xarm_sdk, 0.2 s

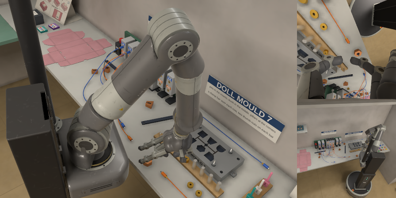R 382 48 141, -3 19 -98, -97 24 8, 19, tips 0 -22 158, 30 125 157, 0 20 160, -30 122 159. Base. Camera -22 -604 1107, 30 69 -66, 94 -35 6
arm.set_servo_cartesian([382.2, 47.6, 141.3, 175.5, 10.0, -104.5])
arm.set_gripper_position(107)
arm.move_thumb(0.0, -22.2, 158.0)
arm.move_index(30.3, 124.7, 156.9)
arm.move_middle(0.0, 20.2, 160.3)
arm.move_ring(-30.3, 122.2, 159.3)
base.move(0.0, 0.0, 0.0)

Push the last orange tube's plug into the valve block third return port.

arm.set_servo_cartesian([376.2, 45.1, 107.2, 175.2, 11.1, -90.6])
arm.set_gripper_position(109)
arm.move_thumb(0.0, -22.5, 158.4)
arm.move_index(30.3, 125.1, 156.2)
arm.move_middle(0.0, 20.5, 160.5)
arm.move_ring(-30.3, 125.5, 156.2)
